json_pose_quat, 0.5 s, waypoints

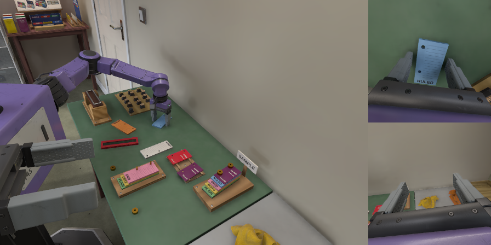R 427 -296 489, 93 36 -7, 36 -91 20, 94. L 442 471 16, 0 0 -100, -89 46 0, 69. Base. Camera 541 -493 708, 1 81 -59, 100 1 4
{"right": {"position": [0.427, -0.296, 0.489], "rotation": [0.054, -0.702, -0.205, -0.680], "gripper": 0.094}, "left": {"position": [0.442, 0.471, 0.016], "rotation": [0.002, -0.519, 0.855, 0.001], "gripper": 0.069}, "base": [0.000, 0.000, 0.000]}

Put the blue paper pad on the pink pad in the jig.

{"left": {"position": [0.442, 0.471, 0.014], "rotation": [0.002, -0.523, 0.852, 0.001], "gripper": 0.050}}
